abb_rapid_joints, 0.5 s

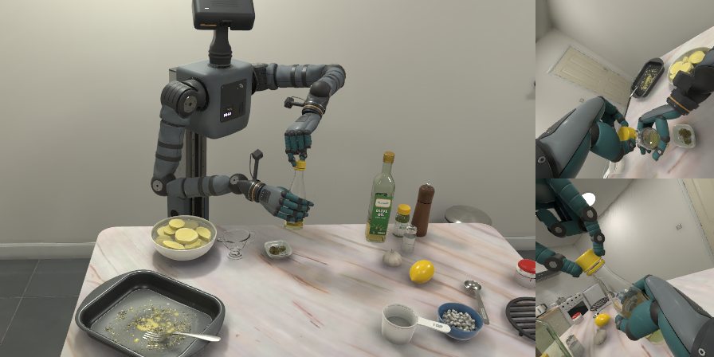R joints -6 15 -14 117 -33 -24 110, 509 -121 169, 77 59 -26, 64 -70 32, 13, tips 15 30 123, 20 63 125, 5 54 120, -12 64 119, -28 75 109. L joints 100 22 -89 92 103 -41 -27, 459 -115 283, 30 -23 -93, 4 97 -22, 13, tips 16 -26 124, 15 -63 124, 7 -45 63, -10 -43 56, -22 -42 51. Torso joints 841. Camera 1194 -1231 889, -54 72 -45, 78 62 6
T_ROB_R: MoveAbsJ [-5.7,15.0,-14.5,116.7,-33.2,-24.3,109.9], vmax, fine, tool0;
T_ROB_R: g_MoveTo 13.1;
T_ROB_R: Set_thumb [15.3,30.2,122.6];
T_ROB_R: Set_index [19.7,62.6,124.5];
T_ROB_R: Set_middle [4.8,54.1,120.2];
T_ROB_R: Set_ring [-12.2,63.7,119.3];
T_ROB_R: Set_little [-27.5,74.5,108.5];
T_ROB_L: MoveAbsJ [100.0,21.6,-89.5,92.4,103.2,-41.1,-27.1], vmax, fine, tool0;
T_ROB_L: g_MoveTo 12.9;
T_ROB_L: Set_thumb [15.7,-26.2,124.2];
T_ROB_L: Set_index [15.3,-63.0,124.4];
T_ROB_L: Set_middle [6.7,-45.2,62.7];
T_ROB_L: Set_ring [-10.0,-43.1,55.8];
T_ROB_L: Set_little [-21.9,-41.9,51.0];
Set_torso [840.6];

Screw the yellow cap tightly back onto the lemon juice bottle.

T_ROB_R: MoveAbsJ [-5.9,15.0,-14.6,117.1,-33.6,-24.5,109.5], vmax, fine, tool0;
T_ROB_R: g_MoveTo 0.0;
T_ROB_R: Set_thumb [18.4,53.1,115.6];
T_ROB_R: Set_index [19.9,49.8,121.4];
T_ROB_R: Set_middle [4.8,52.9,119.4];
T_ROB_R: Set_ring [-12.1,61.1,118.3];
T_ROB_R: Set_little [-26.9,71.8,108.5];
T_ROB_L: MoveAbsJ [93.8,15.6,-79.5,78.4,115.5,-60.0,-62.7], vmax, fine, tool0;
T_ROB_L: g_MoveTo 0.0;
T_ROB_L: Set_thumb [15.7,-25.2,124.3];
T_ROB_L: Set_index [15.3,-63.0,125.4];
T_ROB_L: Set_middle [6.6,-44.5,62.7];
T_ROB_L: Set_ring [-10.1,-43.3,55.7];
T_ROB_L: Set_little [-21.5,-41.9,50.9];
